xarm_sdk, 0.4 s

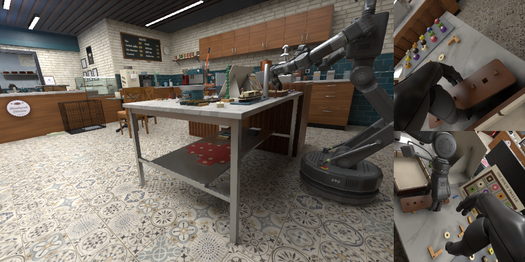R 470 -134 1012, 0 0 -100, 82 57 0, 65, tips 15 6 124, 24 87 125, 6 87 126, -10 40 66, -22 39 59. L 526 -5 820, 0 1 -100, 11 99 1, 53, tips 15 -11 125, 24 -79 126, 7 -79 125, -10 -40 60, -21 -39 54. Base. Camera 46 1743 934, 63 -73 -27, -76 -65 -4
right.set_servo_cartesian([469.6, -133.7, 1012.0, 180.0, -0.1, 125.1])
right.set_gripper_position(580)
right.move_thumb(15.2, 6.4, 124.3)
right.move_index(24.0, 86.8, 125.3)
right.move_middle(6.2, 86.9, 125.6)
right.move_ring(-10.1, 40.2, 65.8)
right.move_little(-21.5, 38.6, 59.0)
left.set_servo_cartesian([526.2, -4.7, 820.1, 179.6, 0.0, 173.5])
left.set_gripper_position(472)
left.move_thumb(15.2, -10.9, 124.6)
left.move_index(23.9, -79.1, 125.6)
left.move_middle(6.7, -79.2, 125.2)
left.move_ring(-9.8, -39.8, 60.3)
left.move_little(-20.6, -39.2, 54.4)
base.move(0.0, 0.0, 0.0)

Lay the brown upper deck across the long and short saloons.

right.set_servo_cartesian([469.7, -133.7, 1011.9, 180.0, -0.1, 125.1])
right.set_gripper_position(579)
right.move_thumb(15.2, 6.7, 124.3)
right.move_index(24.0, 87.0, 125.3)
right.move_middle(6.2, 87.1, 125.6)
right.move_ring(-10.2, 40.2, 65.9)
right.move_little(-20.8, 38.9, 58.3)
left.set_servo_cartesian([526.0, -4.2, 842.0, 179.6, 0.1, 173.5])
left.set_gripper_position(341)
left.move_thumb(15.9, -22.5, 123.8)
left.move_index(22.8, -73.7, 124.5)
left.move_middle(6.6, -72.8, 124.1)
left.move_ring(-9.8, -40.8, 57.3)
left.move_little(-20.6, -39.2, 52.4)
base.move(-0.1, 0.1, 0.0)
